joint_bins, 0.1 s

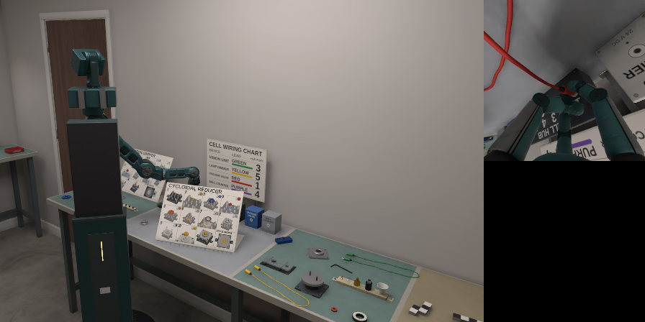R joints 81 35 52 -16 -84 -37, 167 -563 911, 26 -52 -82, 72 -46 52, 17, tips 0 22 125, 13 8 156, -11 7 154. Torso joints 812. Base. Camera -1899 -174 1805, 92 -26 -28, -27 -96 3

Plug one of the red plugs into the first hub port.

128 127 129 128 127 128 52 128 128 128 130 129 128 127 129 127 128 128 128 128
